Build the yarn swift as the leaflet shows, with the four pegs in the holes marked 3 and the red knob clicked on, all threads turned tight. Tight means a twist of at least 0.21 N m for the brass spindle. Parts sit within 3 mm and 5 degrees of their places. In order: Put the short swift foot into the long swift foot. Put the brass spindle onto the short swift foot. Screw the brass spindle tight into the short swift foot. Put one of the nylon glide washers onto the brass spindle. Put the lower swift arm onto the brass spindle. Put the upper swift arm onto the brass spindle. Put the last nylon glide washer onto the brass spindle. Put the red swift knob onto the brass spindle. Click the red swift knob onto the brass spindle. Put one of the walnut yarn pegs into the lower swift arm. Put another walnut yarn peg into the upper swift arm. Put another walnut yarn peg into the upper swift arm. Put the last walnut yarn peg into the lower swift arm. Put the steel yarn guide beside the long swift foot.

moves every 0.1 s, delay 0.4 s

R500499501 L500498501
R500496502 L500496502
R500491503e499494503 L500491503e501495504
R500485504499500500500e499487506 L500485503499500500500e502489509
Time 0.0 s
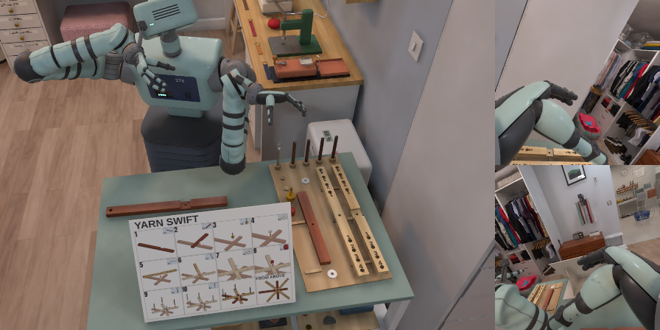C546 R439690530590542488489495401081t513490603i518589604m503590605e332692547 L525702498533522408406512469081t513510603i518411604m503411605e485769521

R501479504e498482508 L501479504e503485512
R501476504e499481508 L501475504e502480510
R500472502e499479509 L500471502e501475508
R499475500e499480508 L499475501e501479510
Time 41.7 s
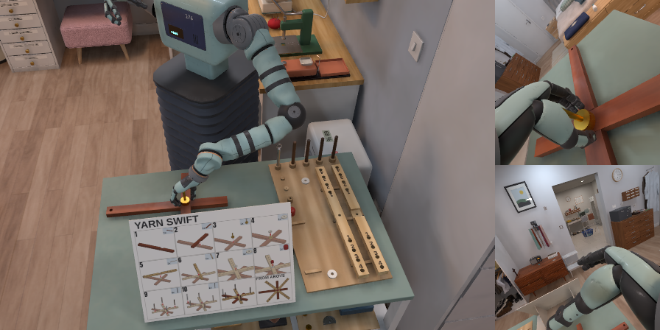C546 R418647543575542448445495417081t513490603i518589604m503590605e336650620 L445787494500600501591500542032t513483604i520438605m506439605e532726530

Lt500497499i500501499m500502499
L500500501t501491498i499504499m500504498
L500501501500501500500t501486496i499508498m500507497
L500501502500508500500
L500500502500516500500t501486496m499507498
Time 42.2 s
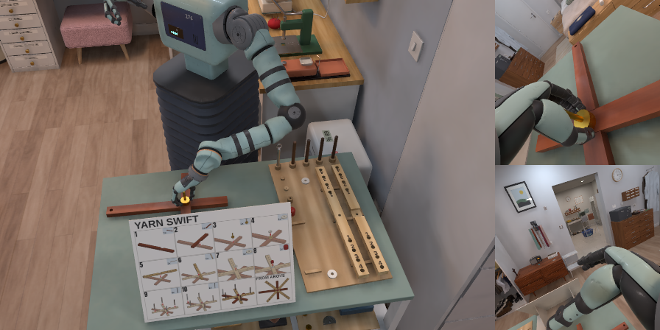C546 R418647543575542448445495417081t513490603i518589604m503590605e336650620 L445787494500600500589500545026t513480605i520441605m505442606e532727531

L500500501500525500500i499507499e495486486
L500500501500533500500
L500500501500536500500
L500500501500536500500
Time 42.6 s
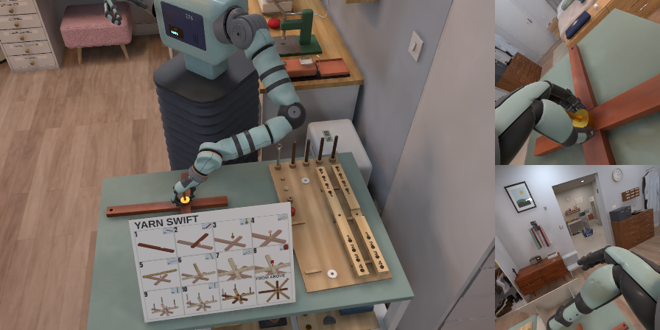C546 R418647543575542448445495417081t513490603i518589604m503590605e336650620 L445787494500600500593500538023t513478604i520443605m505443604e532726530

L500499501500536500500
L500499501501536500500
L500500501501537499500
L500500501500537499500
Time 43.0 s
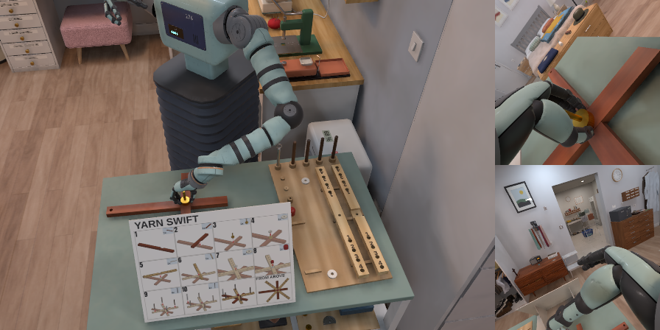C546 R418647543575542448445495417081t513490603i518589604m503590605e336650620 L445787494500600500600500491023t513478604i520443605m504443605e529721524

L500499501500536500500t499487497
L500499502500536500500
L500499502500536499500
L500499501500537499500
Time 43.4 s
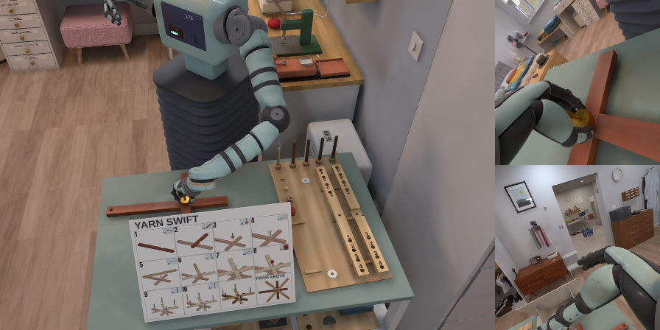C546 R418647543575542448445495417081t513490603i518589604m503590605e336650620 L445787494500600500580500440022t513478604i520443605m504443605e518721520

L500499501499537499500
L500499501499536499500
L500499501500536500500
L500499501500536500500
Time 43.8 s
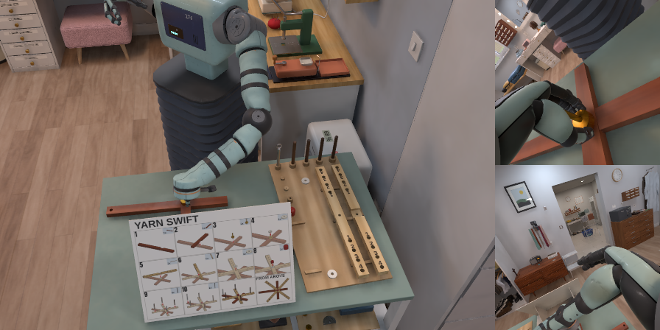C546 R418647543575542448445495417081t513490603i518589604m503590605e336650620 L445787494500600500538500408023t512479604i520443605m504444605e505721516

L500499501500537499500
L500499501500537499500
L500499501499536499500
L500499502499535500500
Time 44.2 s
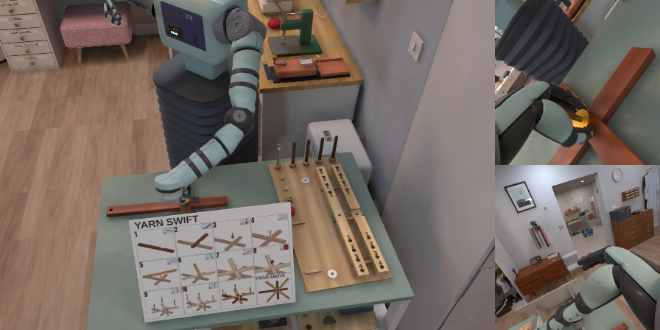C546 R418647543575542448445495417081t513490603i518589604m503590605e336650620 L445787494499600500485500401023t512479604i520443605m504444605e491719515

L501499501500531500500
L501499501500526499500t500490498i499505499m501504499
L500499501500518499500t500496500i500502500m500502500
L500499501500511500500t500501500i500499500m500499500
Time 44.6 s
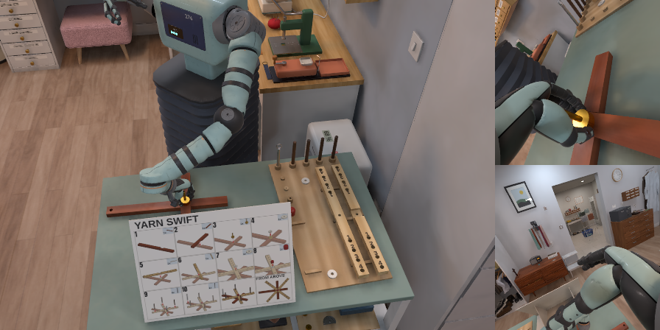C546 R418647544575542448445495417081t513490603i518589604m503590605e336650620 L445787494500600500436500423023t513478604i520443605m504444605e483719516

L501498501500506500500t500501500i500499500
L501498501t500502500i500498500m500498500
L500497501500497500500t500502500i500497500m500497500
L500497501500491500500t500505500i500494500m500494500
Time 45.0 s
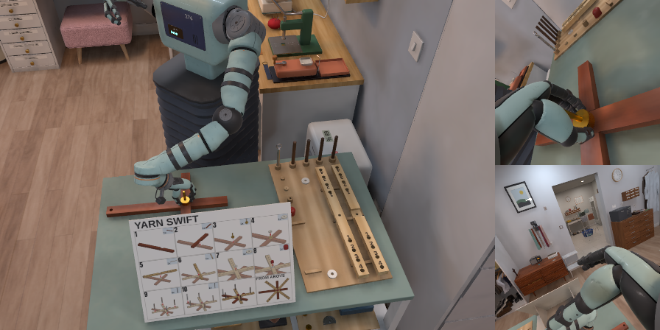C546 R418647544575542448445495417081t513490603i518589604m503590605e336650620 L445787494500600500414500449024t513479605i520443606m505443605e482719517

L501497501499481500500
L501497502499471501500m501496500
L500498501500459501500
L501499501500451500500
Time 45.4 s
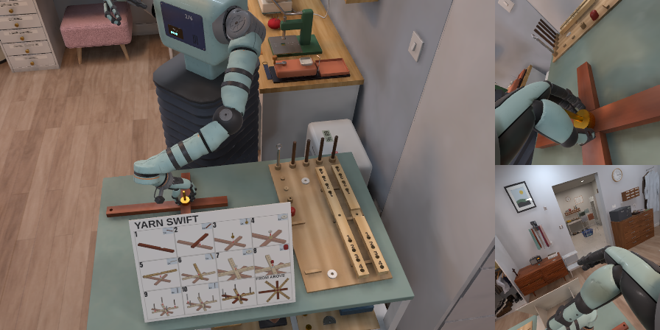C546 R418647543575542448445495417081t513490603i518589604m503590605e336650620 L445787494500600500414500448029t513481605i520440606m504440605e483719517

L501499501500447500500
L501498501500446501500
L501498501500446501500
L501499501500446501500
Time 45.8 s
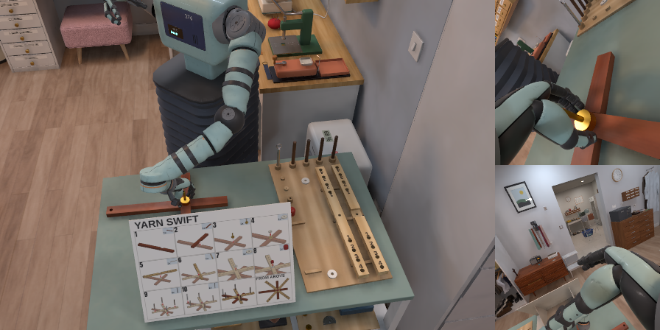C546 R418647544575542448445495417081t513490603i518589604m503590605e336650620 L444787494500600500451500413037t513485605i520436606m505436605e484718516

L501499501500446501500
L501498501500446501500
L501498501499446501500e547500513
L501499501499446501500
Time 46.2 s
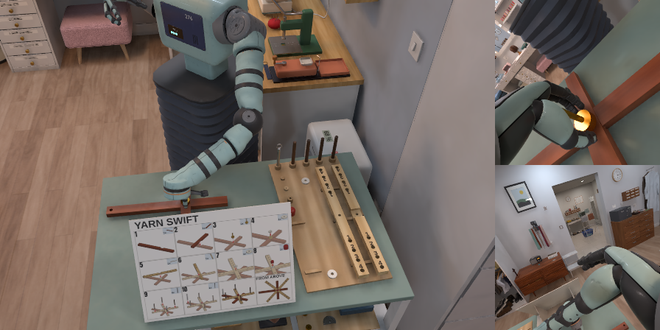C546 R418647543575542448445495417081t513490603i518589604m503590605e336650620 L444787494501600500530499405038t513486605i520436606m505435605e498720515

L501499501499446501500
L500499502499448501500
L499498503499456502500e519504512
L499498503499466502500t500496500i500504500m500503500
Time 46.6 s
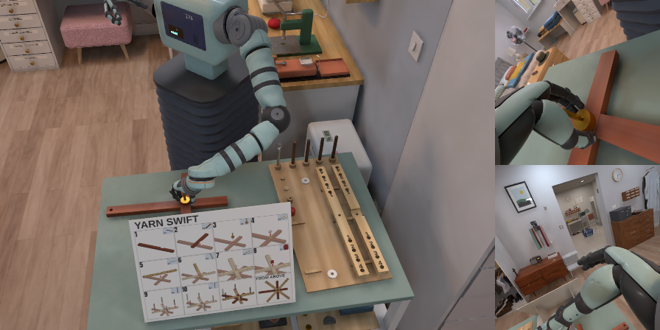C546 R418647543575542448445495417081t513490603i518589604m503590605e336650620 L445787494502600500590498457038t513486605i520436606m505435605e519721520

L499498502499476502500t500494500i500506500m500505500
L500498501499485501500t500494500i500506500
L500498502499493500500t500495500i500506500m500505500
Lt500495500i500506500m500505500
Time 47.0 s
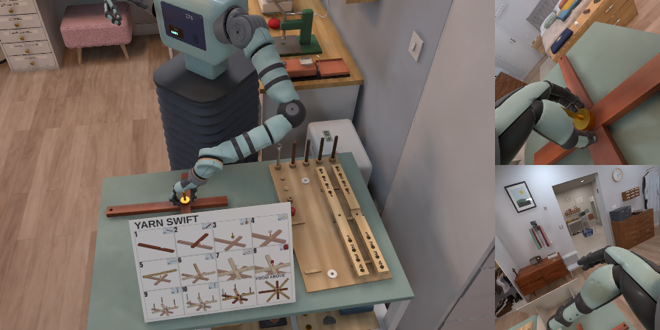C546 R418647543575542448445495417081t513490603i518589604m503590605e336650620 L445787494501600501596499527038t513486605i520436606m505436605e531720525

Lt500501500i500502500m500505500
L500499501t500497499i499503499m500501499
Lt501491498i499505499m500503499
L500500502t501487497i499507498m500503498
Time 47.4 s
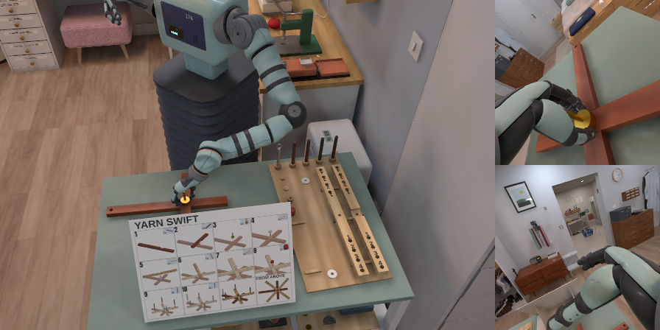C546 R418647543575542448445495417081t513490603i518589604m503590605e336650620 L445787494500600500589500545026t513480605i520442606m505441605e532724529

L500501502500501500500
L500501502500508500500t501488497i499507498m500504499
L500501501500516499500t501487497i499507498m500505499
L500501501500525499500t502486496i499508498m500506498
L501500501500532500500t502484496i499509498e490486485
L501500500500535500500m500506498
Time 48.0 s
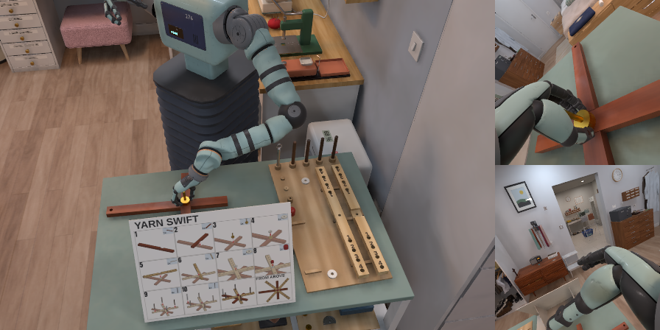C546 R418647543575542448445495417081t513490603i518589604m503590605e336650620 L445787494500600500590500545024t513479604i520444606m505443605e532725529

L500500501501536500500
L500500501501537500500t501485496
L500500501500537500500
L500500501500536500500
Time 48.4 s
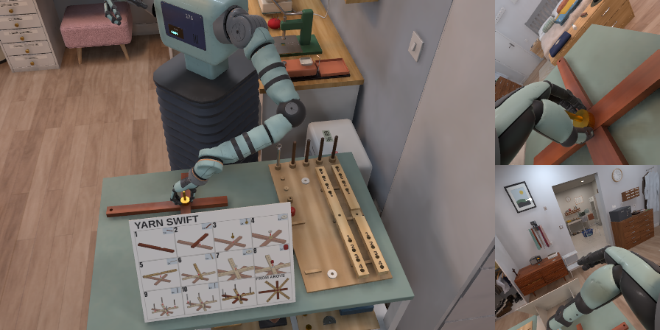C546 R418647543575542448445495417081t513490603i518589604m503590605e336650620 L445787494500600500599500511023t513479604i520444605m505443605e530718523

L500500501500536500500
L500500502500537500500
L500499501500537499500
L500499501500536499500
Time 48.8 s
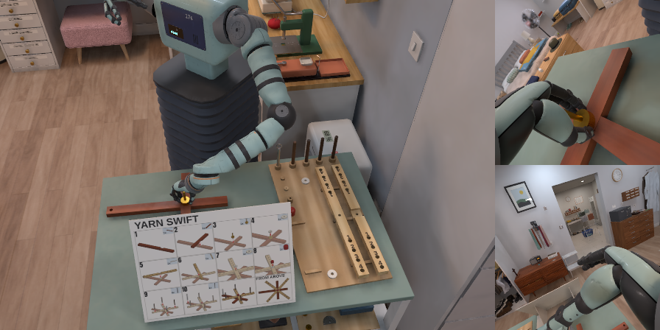C546 R418647543575542448445495417081t513490603i518589604m503590605e336650620 L445787494500600500591500458023t513478604i521444606m506443605e522719520

L500500501500536499500
L500500502500537499500
L500499502500537500500
L500499501500536500500
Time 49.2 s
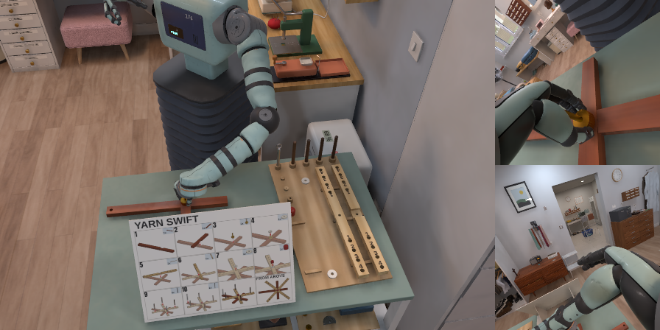C546 R418647543575542448445495417081t513490603i518589604m503590605e336650620 L445787494500600500556500417023t512478604i521444606m506443605e508719516

L500499501500536499500
L500499501499536499500
L500499501499537500500
L500499501500537500500
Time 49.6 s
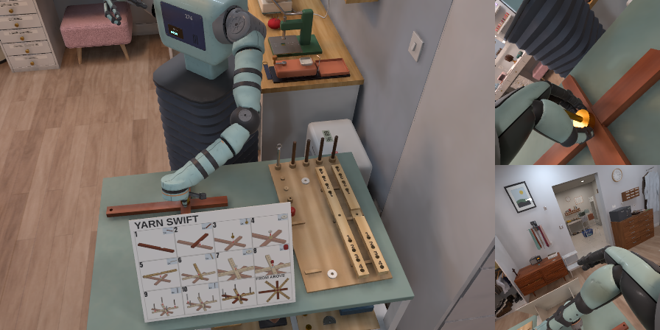C546 R418647543575542448445495417081t513490603i518589604m503590605e336650620 L445787494499600500505500400023t512479604i521444606m506443605e494718515

L500499501500535499500
L500499501500531499500
L500499501500525500500t502488497i499507498m500505499
L500499501500518500500t501496499i499502499m500502499
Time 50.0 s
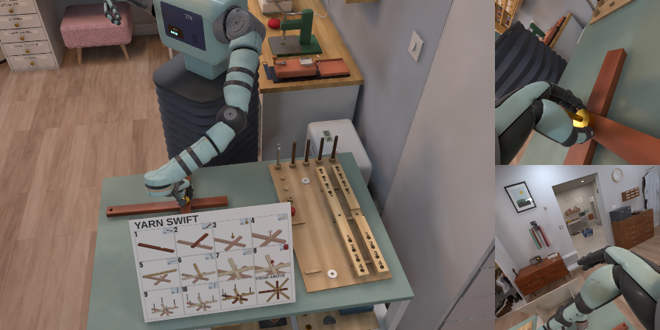C546 R418647544575542448445495417081t513490603i518589604m503590605e336650620 L445787494500600500452500412023t512479604i521444606m506443605e485718515

L500499501500512500500t500501500i500499500m500499500
L500498501t499501500i500499500
Lt499502500i500499500m500498500
L501497501500497500500t499502500i500498500m500498500
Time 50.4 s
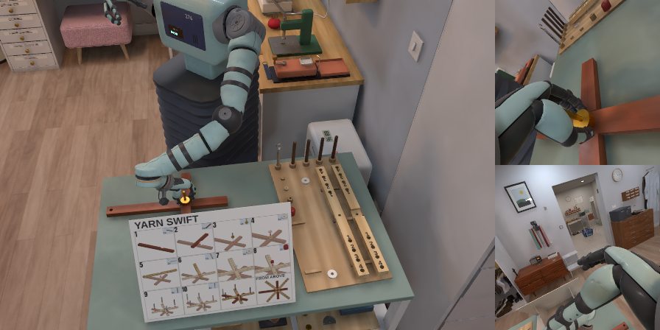C546 R418647544575542448445495417081t513490603i518589604m503590605e336650620 L445787494500600500418500442023t513479604i521444606m506443605e482718516

L501496502500491500500t499506500i500493500m500494500
L500497502499481500500
L500498501499471500500t500504500
L501499501500460501500i499499499
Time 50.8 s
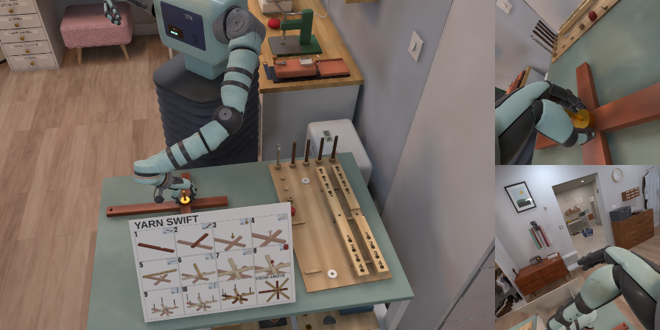C546 R418647543575542448445495417081t513490603i518589604m503590605e336650620 L445787494500600500413500451027t513481604i521442606m506441605e482719516

L501499501500451501500
L501498501500447501500
L501498501500445501500
L501499501500446501500e540502499
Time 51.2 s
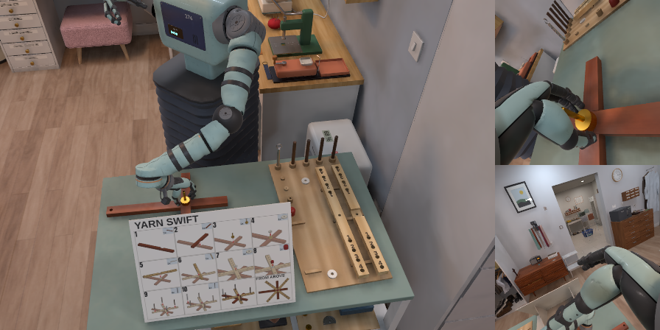C546 R418647544575542448445495417081t513490603i518589604m503590605e336650620 L444787495500600499429500429038t512486604i521435606m506436605e483718516

L501499501500446501500
L501498501500446501500
L501498501500446501500
L501499501500446501500
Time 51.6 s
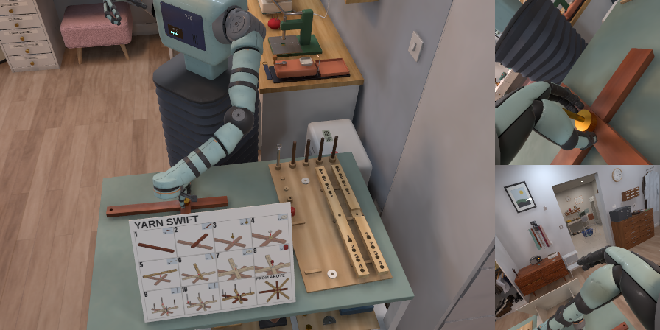C546 R418647543575542448445495417081t513490603i518589604m503590605e336650620 L444787495500600499500499400038t512486604i520436605m506435605e493718515

L501499501499446501500
L501498501499447501500
L500498502499449502500
L499498503499456502500
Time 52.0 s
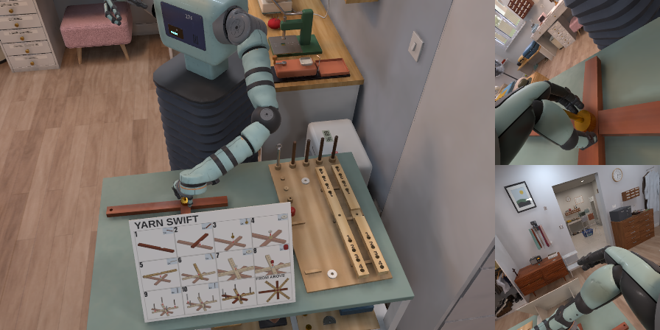C546 R418647543575542448445495417081t513490603i518589604m503590605e336650620 L445787494501600500573499431038t512486604i520436605m506435605e514719517

L498498504499465502500t500497500i500501500m500502500
L499498503499475502500t500495500i500504500m500504500
L500498501499484501500t500495500m500504500
L500498501499492500500t500495500i500504500m500504500
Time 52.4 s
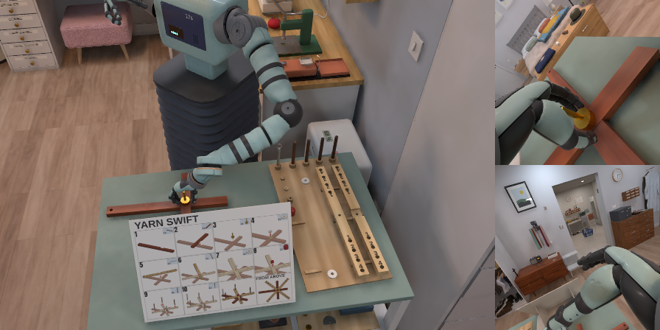C546 R418647543575542448445495417081t513490603i518589604m503590605e336650620 L445787494502600500600498505038t512486604i520436605m506435605e529716522

Lt500496500i500504500m500504500
Lt500496500i500504500m500504500
Lt500501500i500504500m500504500
Li500501500m500499500
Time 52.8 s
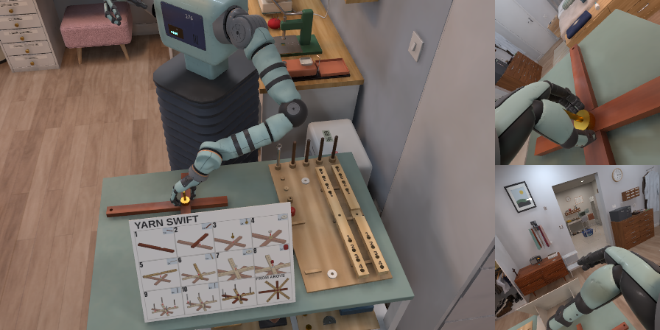C546 R418647543575542448445495417081t513490603i518589604m503590605e336650620 L445787494500600500590500544032t513483604i520438605m506438605e532720526

Lt500494499m500501500
L500499502t501487497i500503499m500504498
Lt501483496i499506499m500507498
Lt501485496
Li499507499m499507498
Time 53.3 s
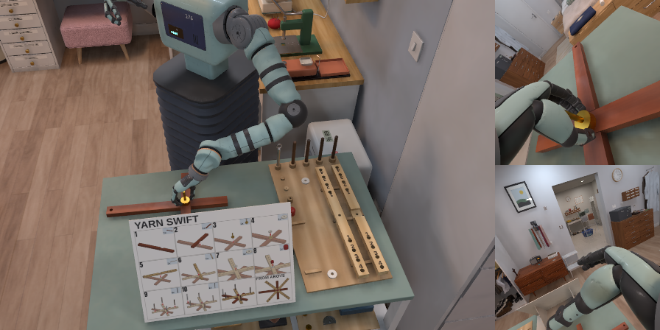C546 R418647543575542448445495417081t513490603i518589604m503590605e336650620 L445787494500600500589500545027t512482605i520442605m506442605e532721527

Li499507498
hold
L500500501
L500501501
L500501501500504500500
L500501501500511500500
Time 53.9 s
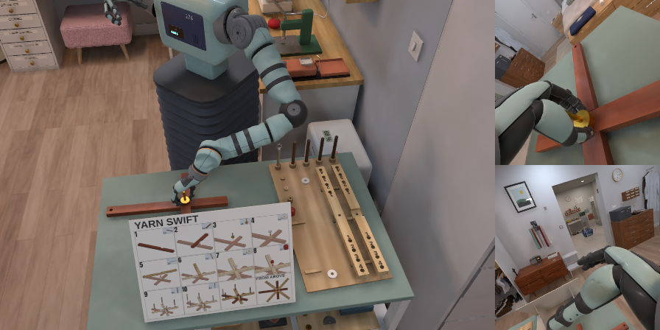C546 R418647543575542448445495417081t513490603i518589604m503590605e336650620 L445787495500600500589500545023t513478604i520443605m505442605e532721527

L500501502501520499500
L500501501501529499500e491483485
L500501501500534499500
L500501501500535500500
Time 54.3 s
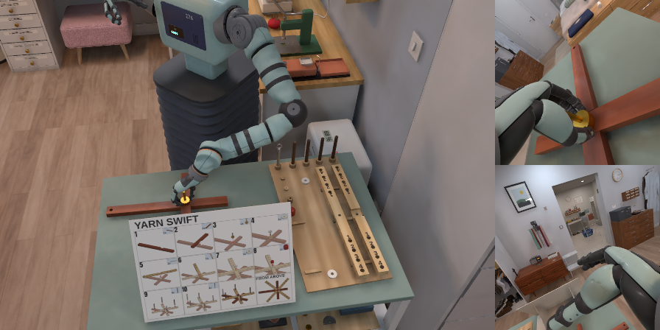C546 R418647544575542448445495417081t513490603i518589604m503590605e336650620 L445787495500600500591501541023t513479604i519443605m505443605e532721526

L500500501501536500500
L500500501501536500500
L500500501501537500500
L499500502500537500500
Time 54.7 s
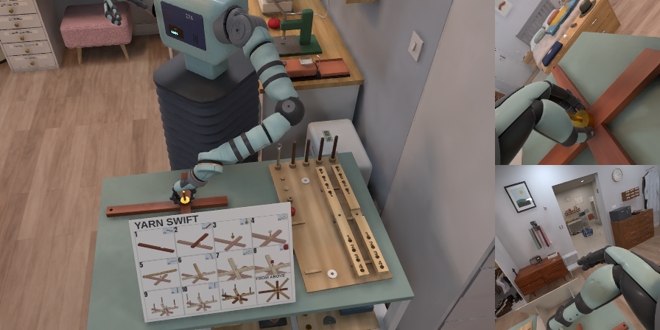C546 R418647543575542448445495417081t513490603i518589604m503590605e336650620 L445787495501600499600499499023t513479604i519443605m505443605e529714521

L499500502500536500500
L500500502500536500500t499485496
L500500502500537499500
L499500502500537499500
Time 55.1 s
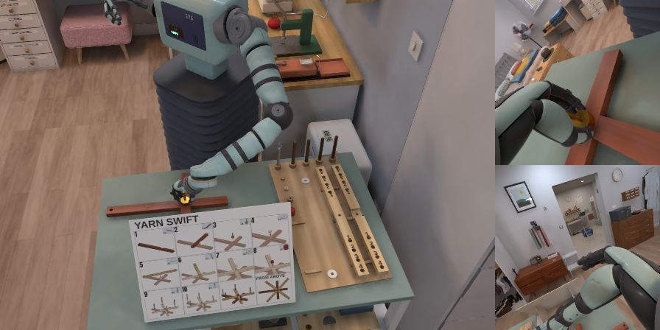C546 R418647543575542448445495417081t513490603i518589604m503590605e336650620 L445787495500600500585500447023t513479604i520443605m505443605e520717518

L499500502500536499500
L499500502500536499500
L499500502500536499500
L499500502500537499500
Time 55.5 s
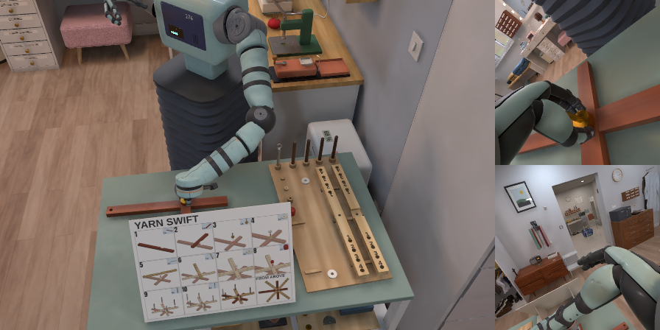C546 R418647543575542448445495417081t513490603i518589604m503590605e336650620 L445787494500600499545500411023t513479604i520443605m505443605e507718515

L500500502500537499500
L500500502500536499500
L500500502500536500500
L500499502500537500500t498485496m501506498
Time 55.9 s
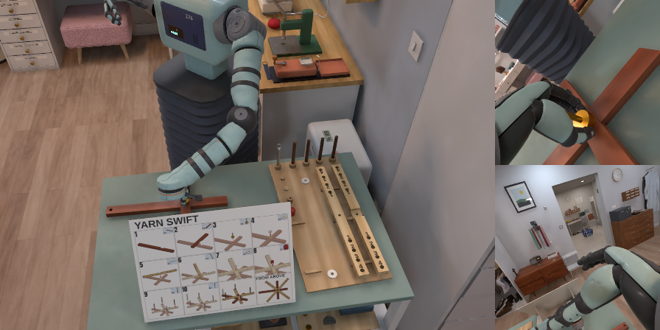C546 R418647543575542448445495417081t513490603i518589604m503590605e336650620 L445787494500600500493500400023t513479604i520443605m505443605e493717514

L500499502500534499500
L500500502500529499500
L500500503500523500500t500492498i500503499m500503499
L500499503500515500500t501499500i500501500m499501500
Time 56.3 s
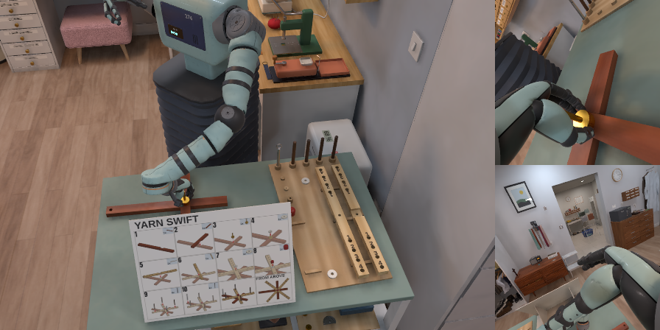C546 R418647543575542448445495417081t513490603i518589604m503590605e336650620 L445787494499600500442500418023t513479604i520443605m505443605e484717515

L500499502500509499500t501501500i500499500m499500500
Lt500502500i500498500m499499500
L501498501500500500500t500502500i500498500m500498500
L501497501500495500500t500502500i500497500m500497500
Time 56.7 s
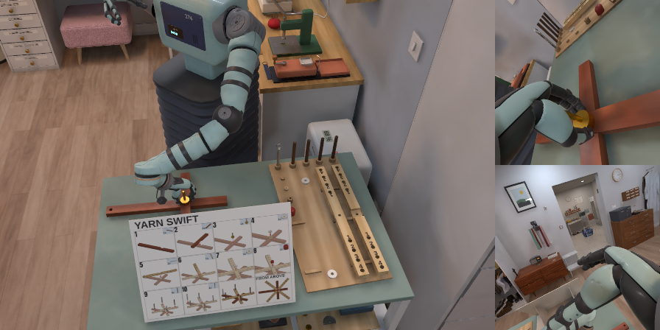C546 R418647543575542448445495417081t513490603i518589604m503590605e336650620 L444787495500600500415500447024t512479604i520443605m506442605e482717516

L500497501500487500500t500505500i500495500m500495500
L500498501499477500500
L501498501499467501500m500497500
L501498501500456501500
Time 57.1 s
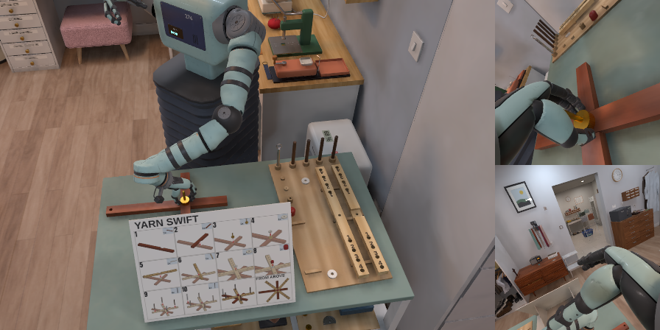C546 R418647543575542448445495417081t513490603i518589604m503590605e336650620 L444787495500600500413500450028t513482604i520441605m505441605e482717516

L501498501500448501500i500499500
L501498501500446500500e527499496
L501498501500446501500
L501499501500446501500
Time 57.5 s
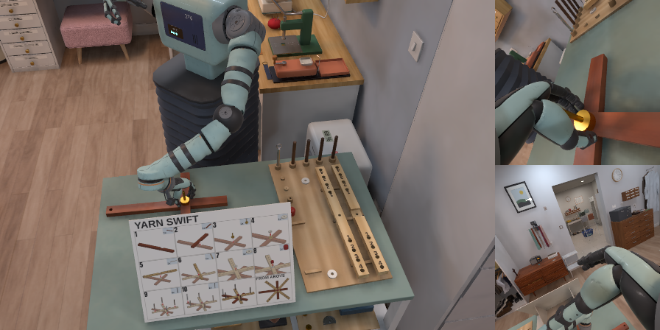C546 R418647544575542448445495417081t513490603i518589604m503590605e336650620 L444787495500600499441499420037t513486604i520436605m505436605e483717515

L501499501500446501500
L501498501500446501500
L501498501500446501500e549498509
L501499501499446501500
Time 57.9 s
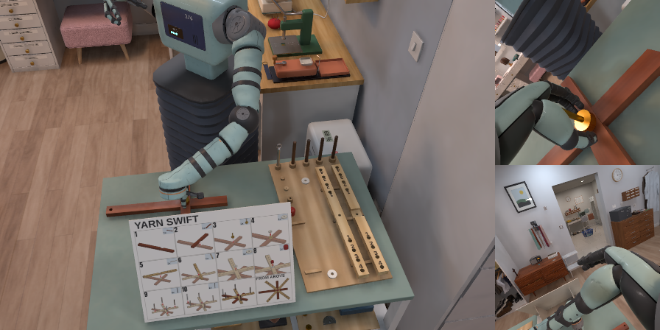C546 R418647543575542448445495417081t513490603i518589604m503590605e336650620 L444787495501600499518499402038t513486604i520436605m505436605e495716514

L501499501499447501500
L501498502499450502500
L500498502499454502500
L499498503499461502500
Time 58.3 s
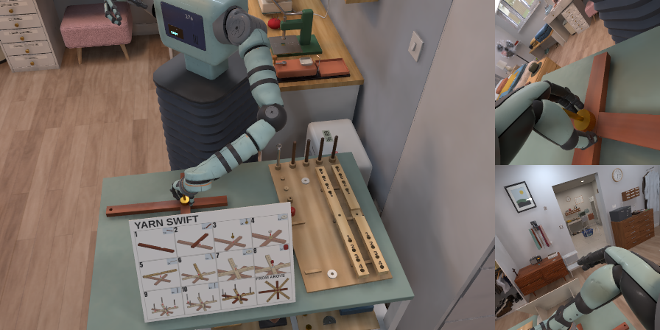C546 R418647543575542448445495417081t513490603i518589604m503590605e336650620 L445787494502600500584498446038t513486604i520436605m505436605e516717517

L498498504499468502500t500496500i500502500m501503500
L499498502499477501500t500495500i500504500m501504500
L500498501499486501500t500495500m500504500
L500498501499493500500t500495500i500504500m500504500
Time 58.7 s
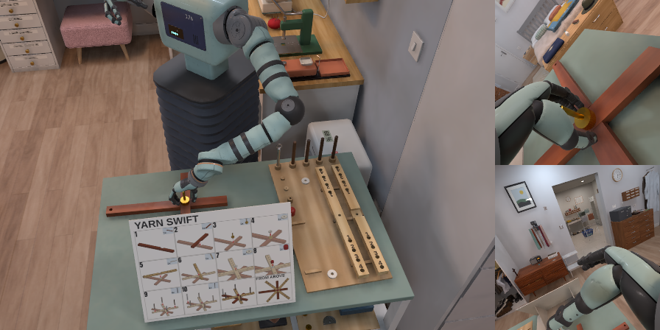C546 R418647543575542448445495417081t513490603i518589604m503590605e336650620 L445787494501600500599499516038t513486604i520436605m505436605e529713519

Lt500496500i500504500m500504500
Lt500496500m500504500
Lt500501500i500504500m500504500
Lt500496499i499500500m500501500
